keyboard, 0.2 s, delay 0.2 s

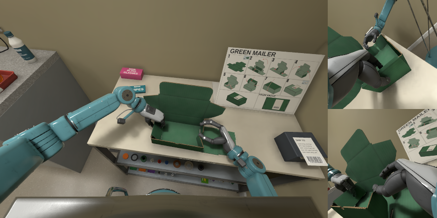R 167 546 274, -94 19 29, 25 -23 94, 34, tips 22 28 123, 21 76 125, 6 78 126. L -31 571 312, 9 100 1, -98 9 15, 12, tips 15 -27 124, 16 -62 124, 6 -47 63. Base. Head 0 54. Camera 624, 0 81 58, 100 0 0

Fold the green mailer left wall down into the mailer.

R> z9 L> d1 f3 j2 x12 middle 0 -1 -1
